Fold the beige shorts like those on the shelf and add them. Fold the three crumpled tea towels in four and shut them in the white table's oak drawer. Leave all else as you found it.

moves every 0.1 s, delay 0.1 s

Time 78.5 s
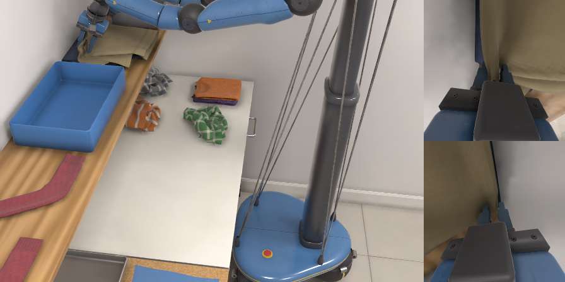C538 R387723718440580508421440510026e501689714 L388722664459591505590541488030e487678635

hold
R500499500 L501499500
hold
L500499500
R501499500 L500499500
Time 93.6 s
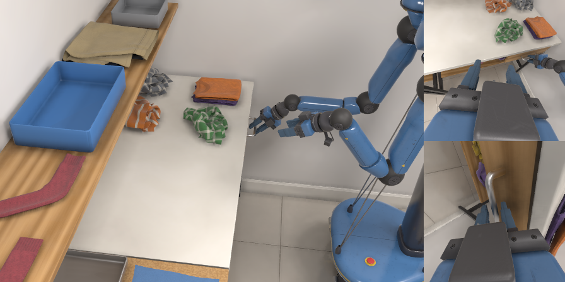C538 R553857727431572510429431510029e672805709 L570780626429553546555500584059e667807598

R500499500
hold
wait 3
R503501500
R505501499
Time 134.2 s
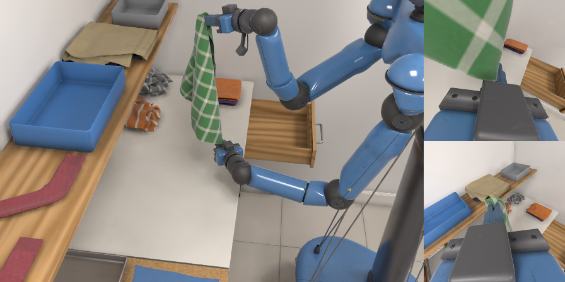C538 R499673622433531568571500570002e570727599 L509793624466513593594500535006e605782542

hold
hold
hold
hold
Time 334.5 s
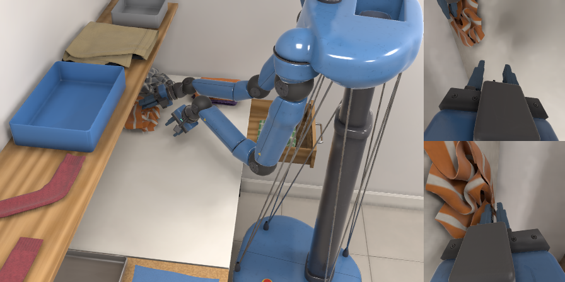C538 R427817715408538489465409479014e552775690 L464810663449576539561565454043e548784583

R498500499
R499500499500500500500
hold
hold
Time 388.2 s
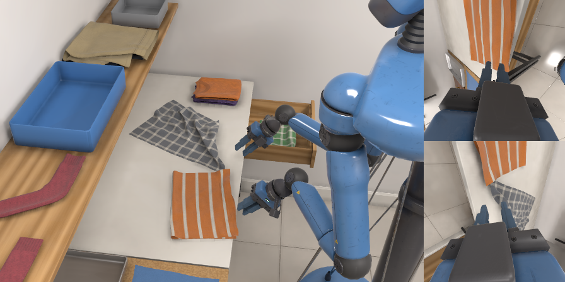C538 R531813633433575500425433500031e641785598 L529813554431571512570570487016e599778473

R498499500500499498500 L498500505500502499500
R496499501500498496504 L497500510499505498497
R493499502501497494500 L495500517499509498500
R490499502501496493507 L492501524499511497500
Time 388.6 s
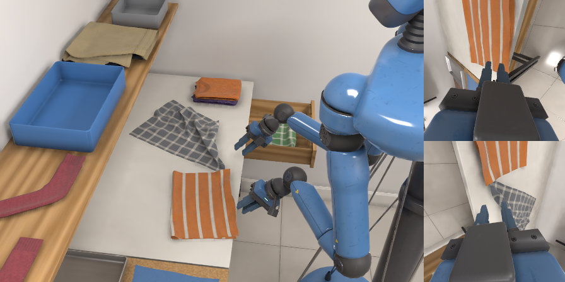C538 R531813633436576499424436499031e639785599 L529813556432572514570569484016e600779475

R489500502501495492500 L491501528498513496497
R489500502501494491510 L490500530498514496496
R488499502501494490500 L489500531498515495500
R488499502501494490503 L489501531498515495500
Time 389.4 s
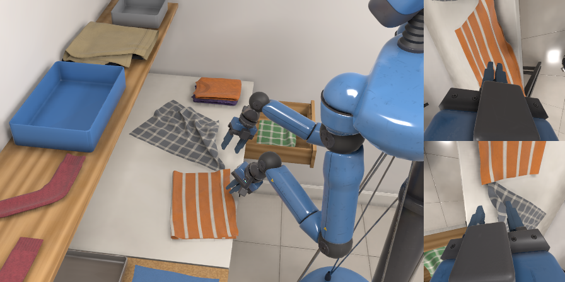C538 R521813635459591493410459484049e617777608 L520814582452581534565559452008e592786498

R489503500502494490500 L487504531498514496503
R489505500503493490504 L486506531497514497492
R489508500503493490500 L486510531497513497500
R489510501503493490500 L485513531497513498500
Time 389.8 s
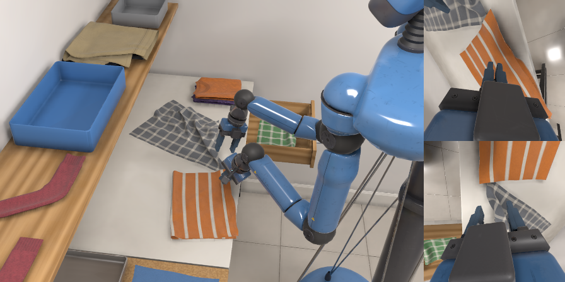C538 R515815635476597493407476473053e602768611 L514816598465585540555553435007e580786515

R490510500504494491500 L486514530497512498500
R491510499503494492503 L487513528498511498500
R493508499502496494500 L490511521498509498500
R496505500502497496500 L493508514499506499500
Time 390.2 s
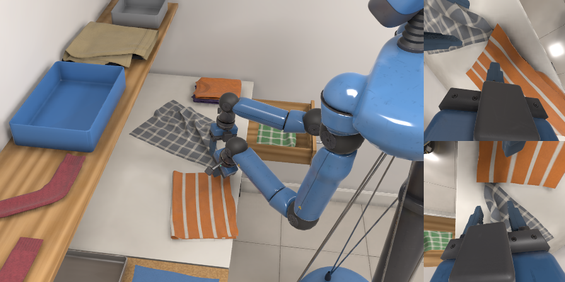C538 R511819635489599496407488464056e594761612 L508822609475587541545548425000e573784524

R498503500501498498500 L496503507500503500500
L499500502500501500500
L501499500
hold
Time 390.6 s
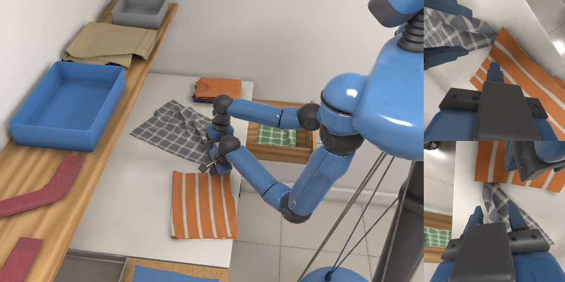C538 R510820635493600497408493461056e590757612 L506824613478588542541547422000e569783528

hold
hold
R500502499 L500501499
R501505499 L501504497
R501509500 L501506496
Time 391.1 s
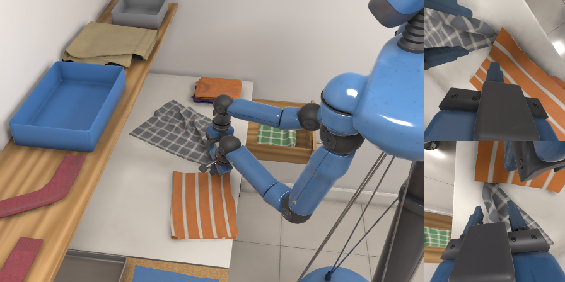C538 R510821635493600497408492461056e590757612 L506824613478588542541547422000e570783528

R500512500 L501508495
R499513500 L502509494
R500514500 L502510494
R500514500 L502509494
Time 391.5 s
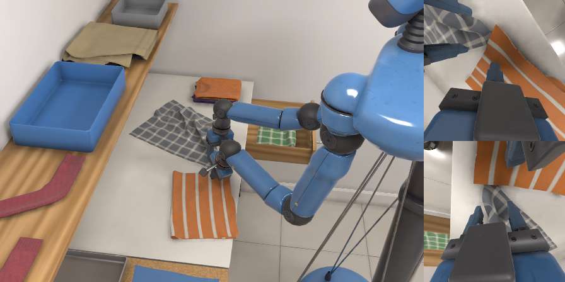C538 R510826635493600497408493461056e590757612 L507828611478588542541547422000e571784526

R500512500 L502508495
R500509500 L501507496
R500507500 L501505497
hold
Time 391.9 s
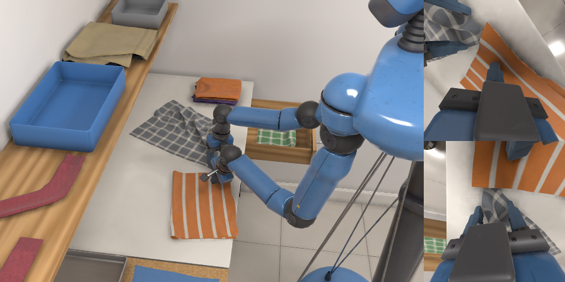C538 R510831635493600497408493461056e589755613 L507831609478588542541547422000e572784524

hold
R500502500
hold
R500502500500500500479
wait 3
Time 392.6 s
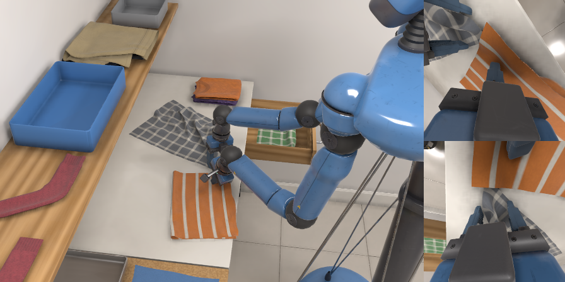C538 R510832635494600497408493461056e588754613 L507831609478588542541548422000e572784524

hold
hold
hold
R499501499500500500465
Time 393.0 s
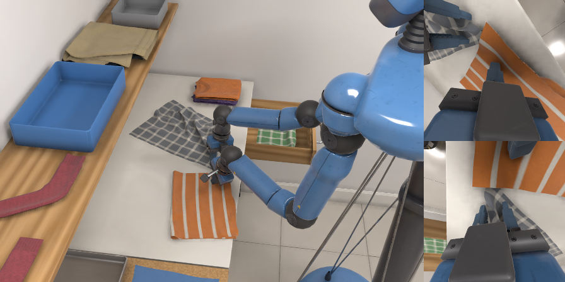C538 R511832635494600497408493461035e588755613 L507831609478588542541548422000e572784524

hold
hold
hold
hold
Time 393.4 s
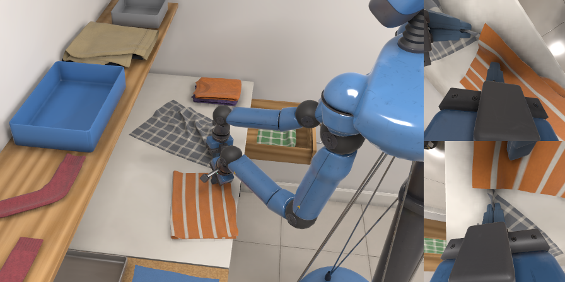C538 R510832635494600497408493461003e588754613 L507831609478588542541548422000e572784524

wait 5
R500501501
hold
hold
hold
R501500501 L500504499
R504499501
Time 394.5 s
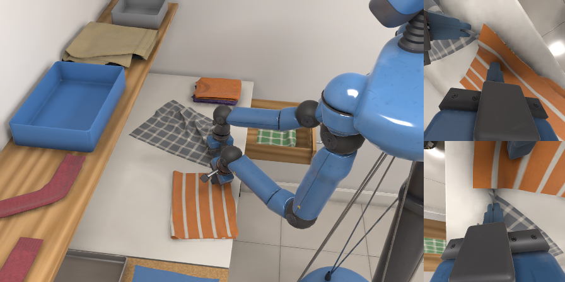C538 R510832635494600497408493461003e588754613 L507831609478588542541548422000e572784524

R507498502
R508497502 L500505499
R509496502
R511497501
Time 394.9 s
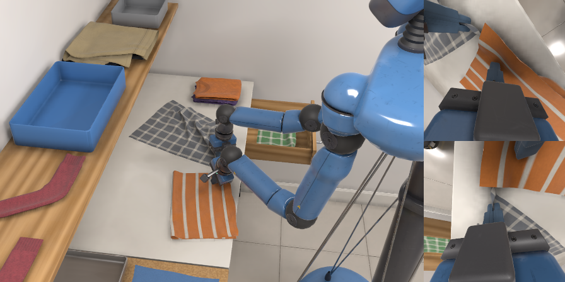C538 R514831636494600497408493461003e591758612 L507831609478588542541548422000e572784524

R512498499 L500506499
R512499498
R512500498
R513500498
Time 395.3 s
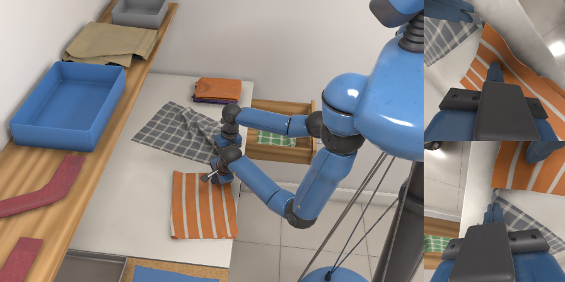C538 R520830635494600497408493461003e599765611 L507831609478588543541548422000e572784524

R512500498
R510500499
R509500502
R508500505
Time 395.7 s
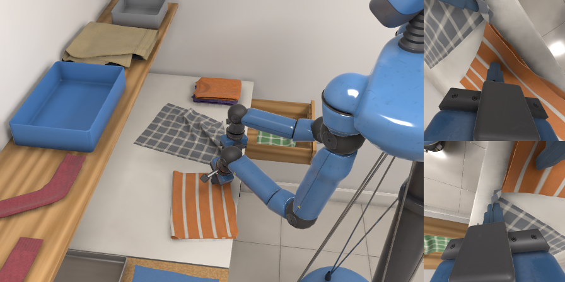C538 R525830635494600497408493461003e604769609 L507831609478588543541548422000e572784524

R507501508
R506501510
R504500509
R503500507
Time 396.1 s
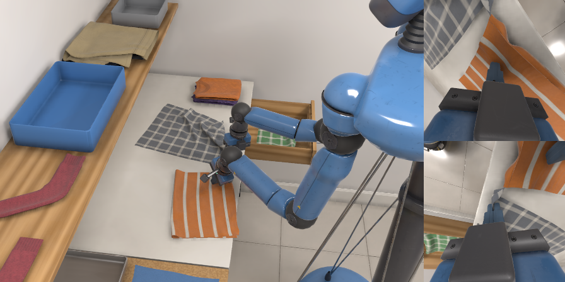C538 R527830638493600497408493462003e606770610 L508831609478588543541548422000e572784524

R502500505
hold
hold
hold
L499499498
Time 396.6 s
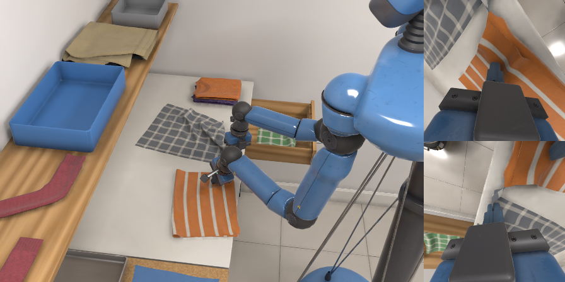C538 R528830639493600497408493462003e606770611 L508831609478588543541548422000e572784524

L499492498
L499484500500499501500
L501479499502498502510
L508480496505495503509
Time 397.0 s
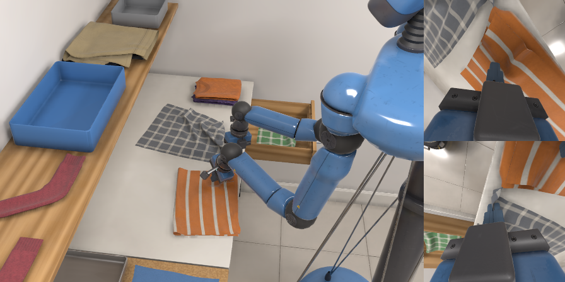C538 R528830639494600497408493461003e606770611 L507827609477588542541548423000e572784524

L515483492508491505515
L523486489509490506500
R500500500 L527488488509490506512
L527492490509490507500
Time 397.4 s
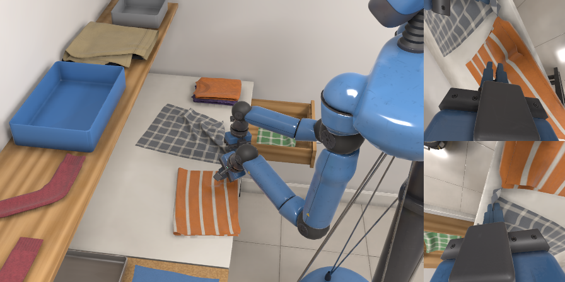C538 R528830639494600497408493461003e606770611 L515819605465580548546560434018e581786515

L526496494508490507505
L524499497507489507500
L521501498507489508506
L521504499507490508500
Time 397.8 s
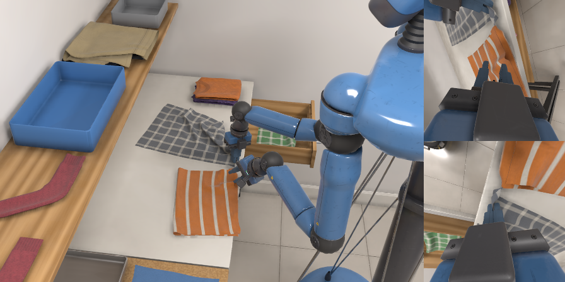C538 R528830639494600497408493461003e606770611 L527818602446568550548573452033e589786499

L521506500507490507505
L519508501507490507500
L517509502506491507500
L513508502504493505500
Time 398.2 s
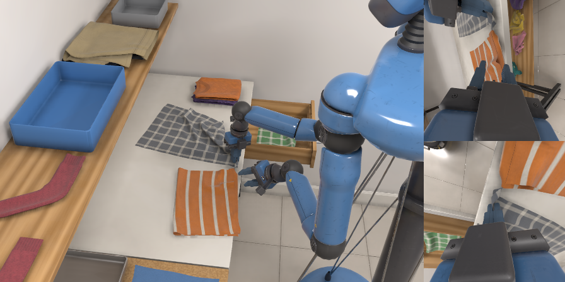C538 R528830639494600497408493461003e606770611 L536821602432556547545583467038e587785495

L509506502503495503500
L504503501502497502500
L501500500501499501503
L500500500
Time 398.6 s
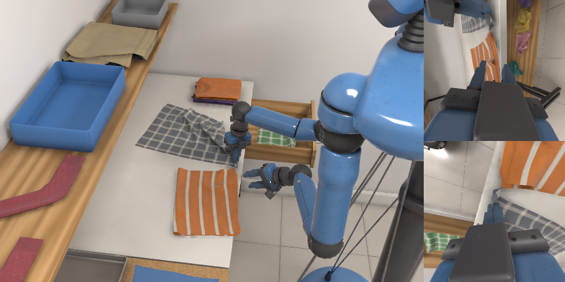C538 R528830639494600497408493461003e606770611 L538823603428552546544585472038e586786496

hold
hold
L500500500500500499503
hold
hold
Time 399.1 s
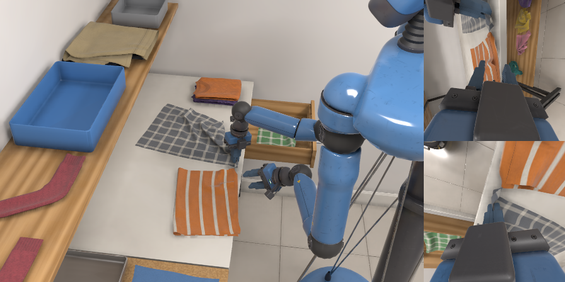C538 R528830639494600497408493461003e606770611 L538823603429553546545585472041e586786496

R501497499 L500500502500499501500
R502493498 L500500504500498501500
R503489497 L500501508501498501497
R503486496 L500502510501497502500
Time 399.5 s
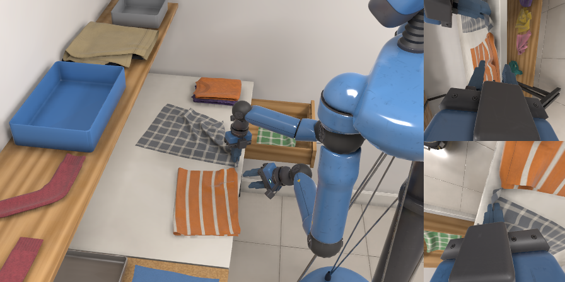C538 R528828639494600497408493461003e607771610 L538823604427552545544585473038e586786499

R503484495 L500502511501496503500
R503483495 L500502512501496502500
R502484495 L500502512502496502500
R502485495 L499502511502496503500
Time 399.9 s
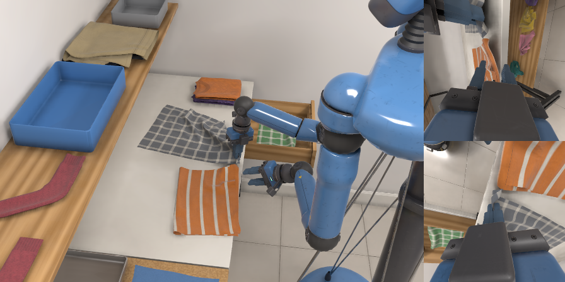C538 R529821636494600497408493461003e608772609 L538824609423549541543587477038e585786506

R502488496 L499501509501496503497
R501492497 L500501506501497502497
R500496498 L500500503500499501497
L500500501500500500497
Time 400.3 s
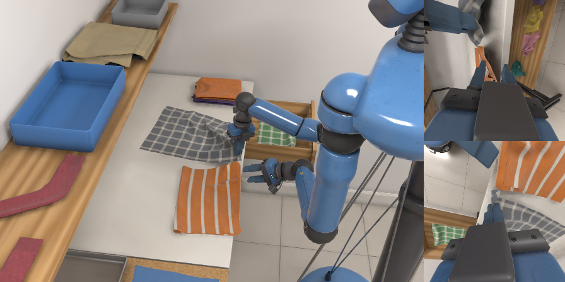C538 R530817635494600497408493461003e608772609 L538825613419545538541589481038e585786511

hold
hold
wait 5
R501499499
hold
